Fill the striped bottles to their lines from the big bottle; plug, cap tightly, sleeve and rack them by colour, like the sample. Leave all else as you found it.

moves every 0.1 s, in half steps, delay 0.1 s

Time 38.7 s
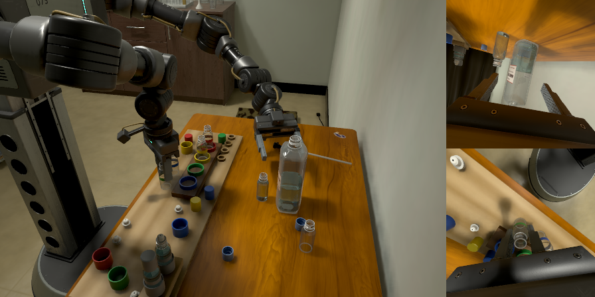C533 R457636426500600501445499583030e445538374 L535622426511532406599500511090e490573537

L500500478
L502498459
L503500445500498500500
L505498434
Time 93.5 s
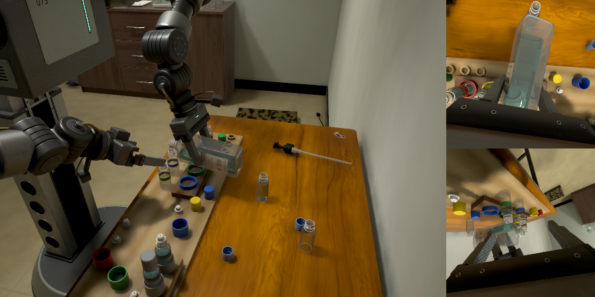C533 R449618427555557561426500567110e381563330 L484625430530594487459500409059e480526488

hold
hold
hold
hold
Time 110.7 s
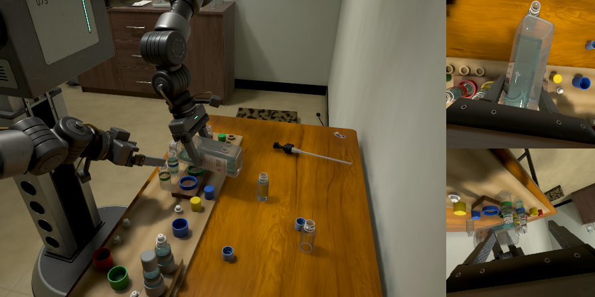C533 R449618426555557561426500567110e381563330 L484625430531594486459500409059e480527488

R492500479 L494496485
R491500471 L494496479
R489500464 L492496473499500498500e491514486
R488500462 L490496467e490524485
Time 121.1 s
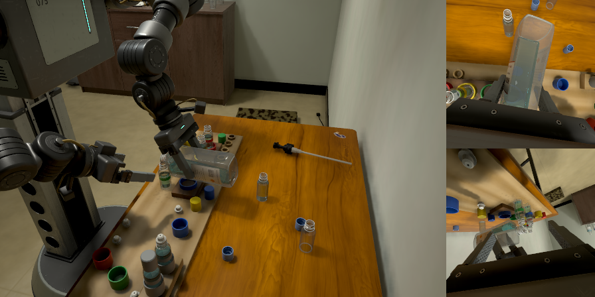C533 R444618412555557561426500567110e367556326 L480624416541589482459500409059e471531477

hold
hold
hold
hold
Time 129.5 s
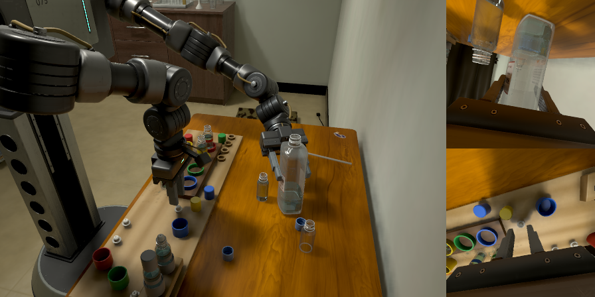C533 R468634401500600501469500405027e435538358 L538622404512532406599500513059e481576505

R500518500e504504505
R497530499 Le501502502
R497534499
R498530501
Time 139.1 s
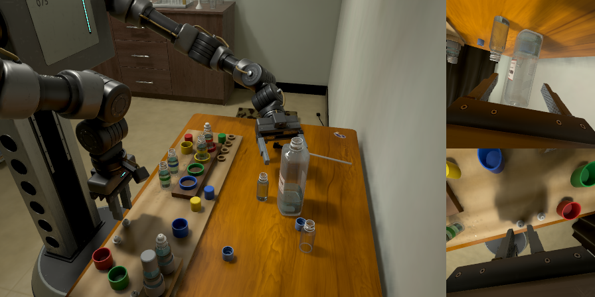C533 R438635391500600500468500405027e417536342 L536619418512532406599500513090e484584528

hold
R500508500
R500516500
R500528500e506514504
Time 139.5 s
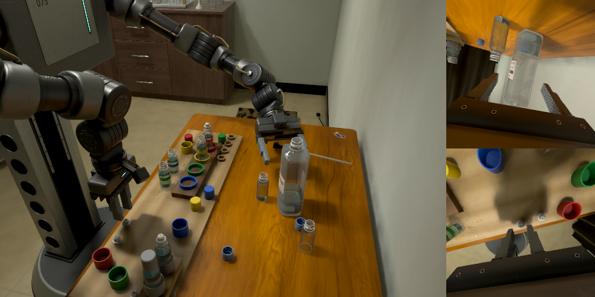C533 R438635390500600500468500405027e417536342 L536619418512532406599500513090e484584528

R501532502
R501528502
R501520502
R500510500
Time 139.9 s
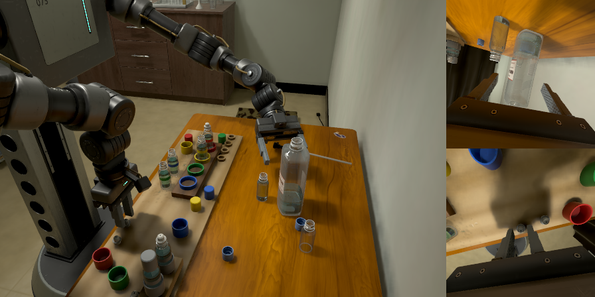C533 R438641391500600500469500405027e418539343 L536619418512532406599500513090e484584527

hold
hold
R500498500500500500480
hold
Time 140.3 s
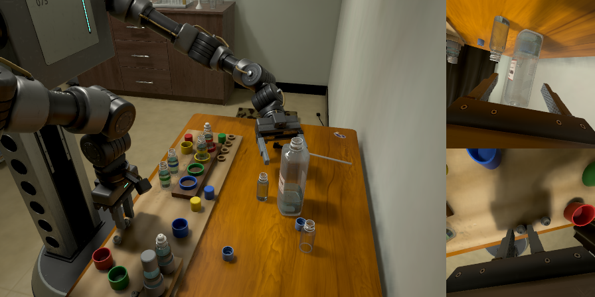C533 R438642391500600500468500405027e418540343 L536619418512532406599500513090e484584527

R500500500
hold
hold
hold
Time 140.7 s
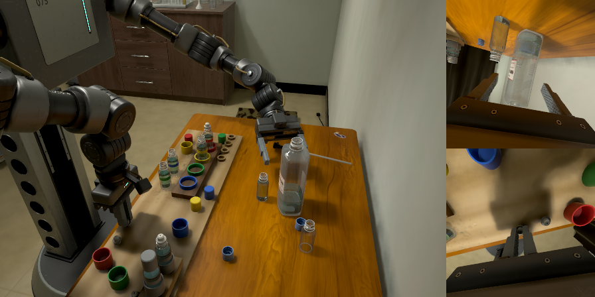C533 R438642391500600500468500405011e418540343 L536619418512532406599500513090e484584527

R500498500
R500486500500500500496
R501472502500500500504
R504450509
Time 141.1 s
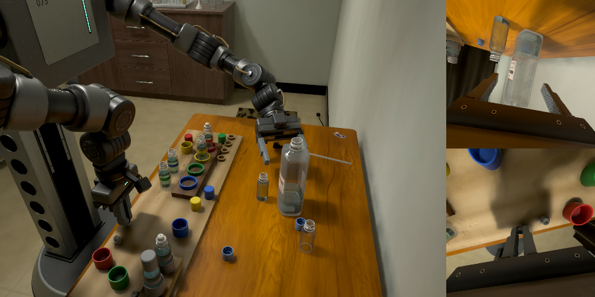C533 R438640391500600500468500405011e418540343 L536619417512532406599500513090e484584527

R508436522
R521434545
R532442567
R539452581e568458568
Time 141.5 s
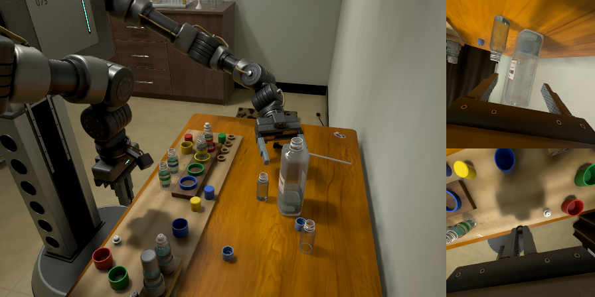C533 R441628397500600501468500405011e421532345 L536619417512532406599500513090e484584527

R542458589e572460578
R542460593
R541462593
R541472593
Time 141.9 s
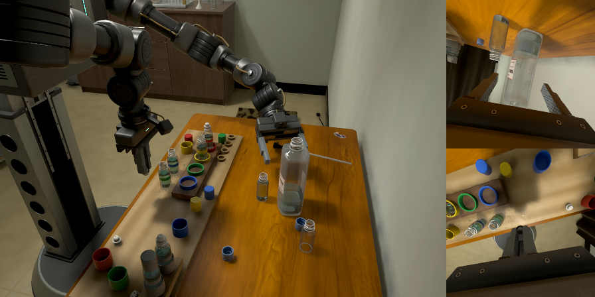C533 R449620415499600500468500405011e435524360 L536619418512532406599500513090e484583527

R546478594
R543488593
R538494584
R528498562e525496561
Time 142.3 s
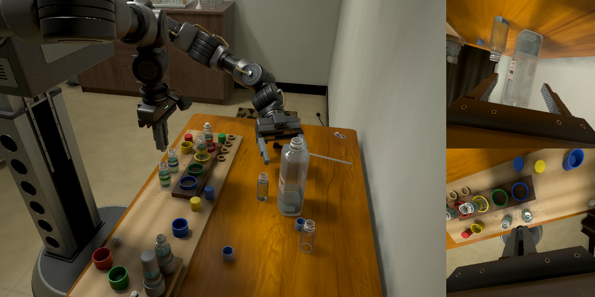C533 R458616433499600500468500405011e446521377 L536620418512532406599500513090e484583527

R520500542
R509500518
hold
hold
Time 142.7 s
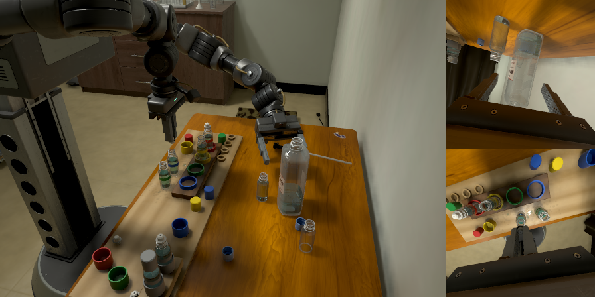C533 R461616441500600500468500405011e449521387 L536619418512532406599500513090e484584527

R500500500
hold
hold
hold
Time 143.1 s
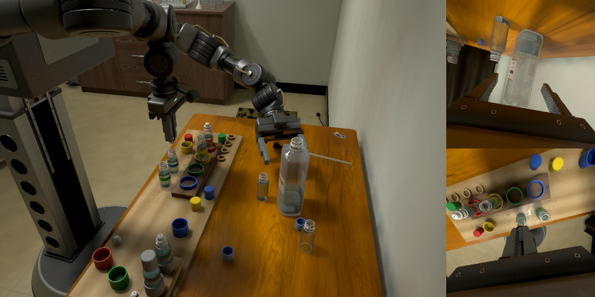C533 R461616441500600500468500405011e449521387 L536619418512532406599500513090e484584527

hold
hold
hold
R496506501
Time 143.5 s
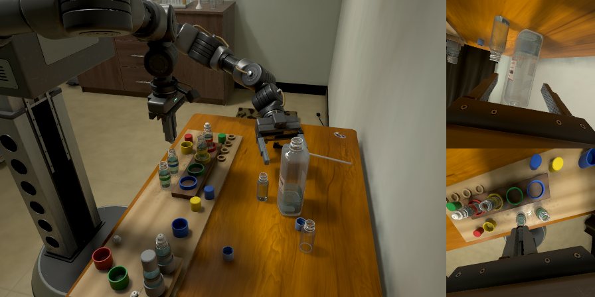C533 R461616441500600500468500405011e449521387 L536619418512532406599500513090e484584527

R494514502
R494526500
R494532500
R496532501
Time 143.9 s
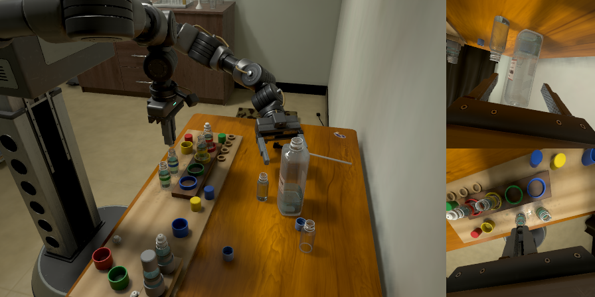C533 R461619441500600500468500405011e450523387 L536619418512532406599500513090e484584527

R498528501
R500520500
R500512500
R500506500
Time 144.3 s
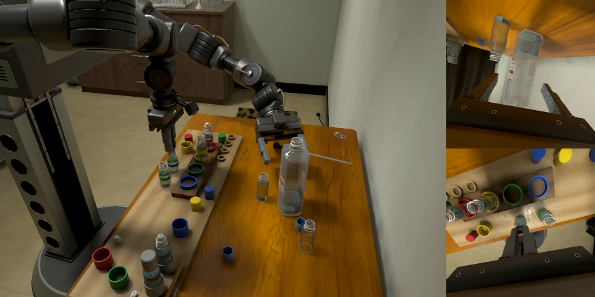C533 R460624441500600500468500405011e451528387 L536619418512532406599500513090e484584527

hold
hold
R500504500500500500516
hold
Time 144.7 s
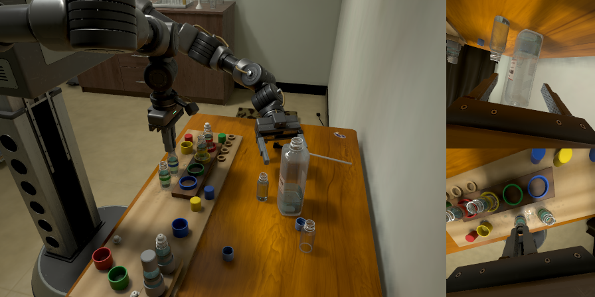C533 R460624441500600500468500405011e451528387 L536619418512532406599500513090e484584527

hold
hold
R500498500
R499484498
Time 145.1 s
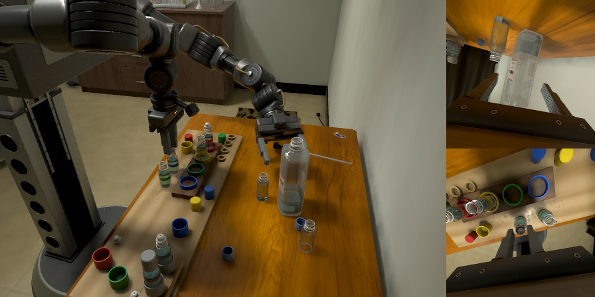C533 R460625441500600500468500405027e451529388 L536620418512532406599500513090e484584527

R499470496
R493452481
R484446463
R475456434
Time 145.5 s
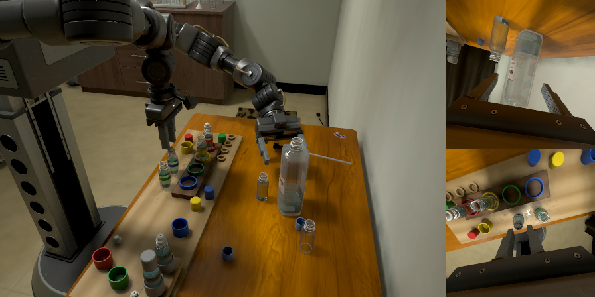C533 R459618439500600500468500405027e450525386 L536619418512532406599500513090e484584527

R464474411e454472417
R459490398e444482408
R458498394
R457502392
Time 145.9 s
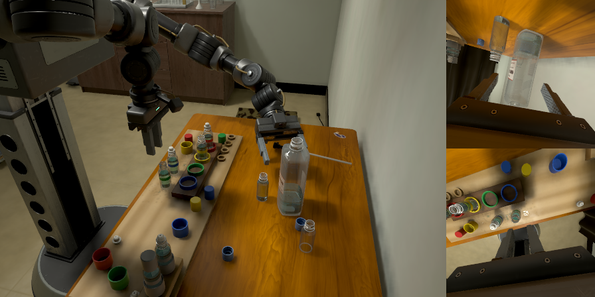C533 R452614421500600500468500405027e441518370 L536620417512532406599500513090e484584527

R460504393
R459514398
R461530401
R464550409e430536434
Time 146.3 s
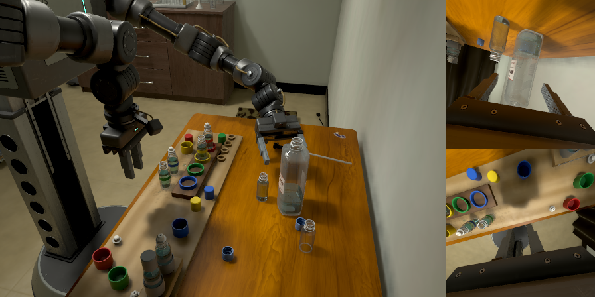C533 R445615402500600501468501405027e425520351 L536619418512532406599500513090e484584528

R466562415
R469570422
R473566433
R482552451
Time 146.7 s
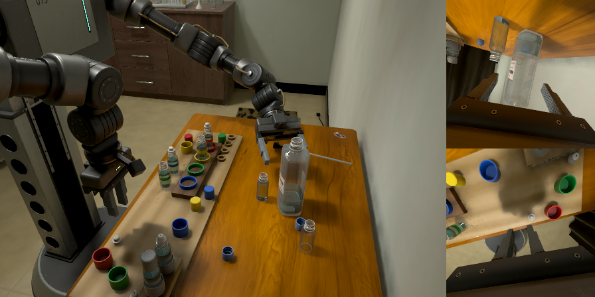C533 R438628383499600501468500405027e411529338 L536619418512532406599500513090e484583527

R489536472
R495518487
hold
hold
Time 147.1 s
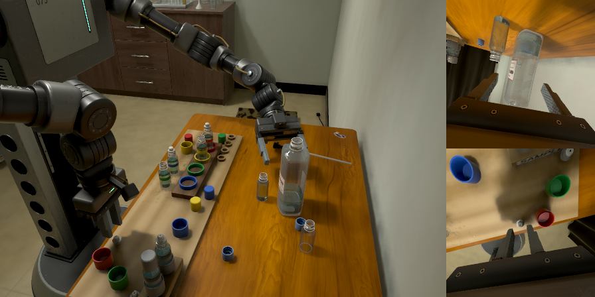C533 R435635378500600500469500405027e405535335 L536619418512532406599500513090e484583527

hold
hold
hold
R501508502
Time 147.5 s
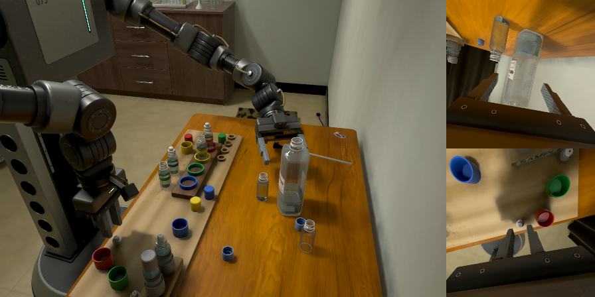C533 R435634378500600500468500405027e405535335 L536619418512532406599500513090e484583527

R503516501
R503528501
R502532499
R500528500
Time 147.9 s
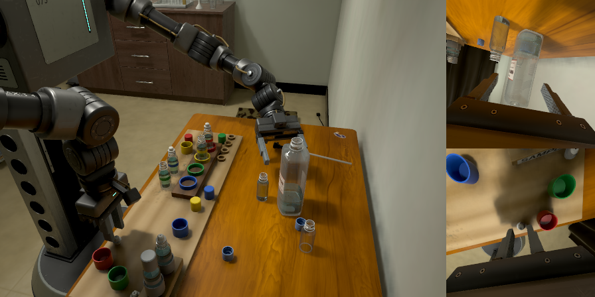C533 R436638378500600500468500405027e406537335 L536619418512532406599500513090e484583527

R500520500
hold
hold
hold
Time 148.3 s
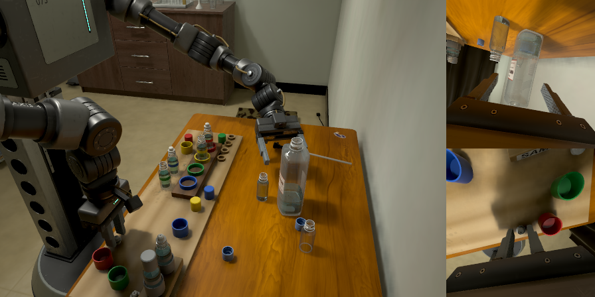C533 R436642378500600500468500405027e407540335 L536619418512532406599500513090e484583527

R500500500500500500480
hold
hold
hold
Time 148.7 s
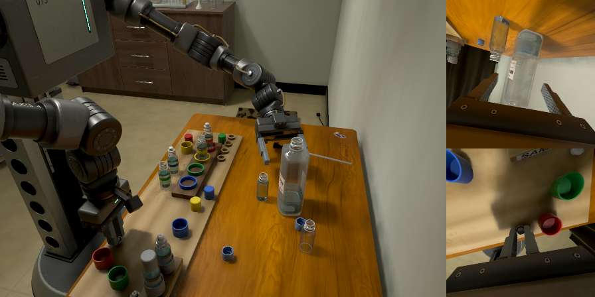C533 R436642378500600500468500405012e407540335 L536619418512532406599500513090e484583527

hold
hold
R500494504
R504486511
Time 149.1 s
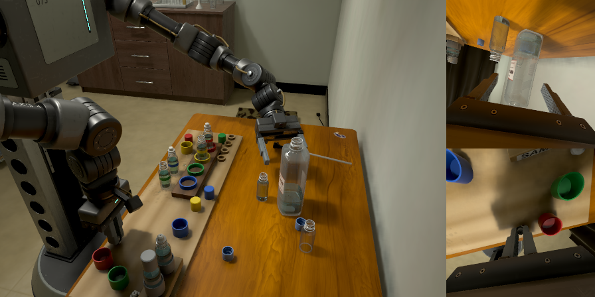C533 R436642378500600500468500405011e407540335 L536619418512532406599500513090e484583527

R512474527e529478515
R523464551
R531456572
R539452588
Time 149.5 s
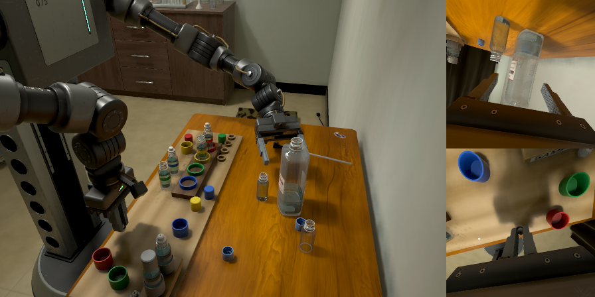C533 R439636385500600500468500405011e412537338 L536619417512532406599500513090e484584527

R539454592
R540454594
R540454596e574464577
R541454593e568462579
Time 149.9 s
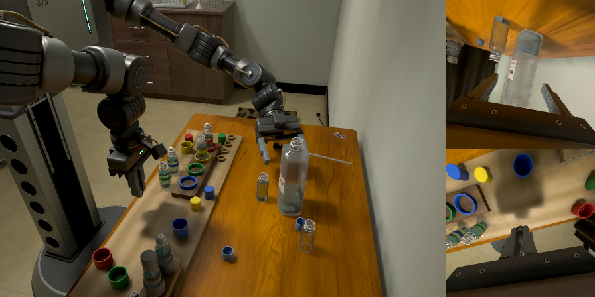C533 R447627403500600500468500405011e427531350 L536619418512532406599500513090e484584528

R541456591e560464580
R539458588
R529466572
R523474551
